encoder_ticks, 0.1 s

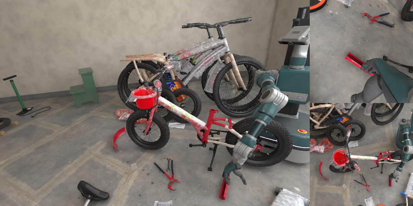R joints 88 -20 147 58 39 36 -109, 622 -138 84, -3 44 -90, 13 -89 -44, 76, tips 15 1 125, 21 92 125, 4 93 126, -12 93 122, -28 93 108. Torso joints 61. Camera 1400 -2 918, -68 -62 -40, -64 76 -9
3048,1824,3717,2710,2487,2460,807,76,15,1,125,21,92,125,4,93,126,-12,93,122,-28,93,108,61

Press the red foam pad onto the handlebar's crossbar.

3046,1825,3716,2709,2486,2460,807,76,15,1,125,21,93,125,4,93,126,-12,93,122,-28,94,108,62
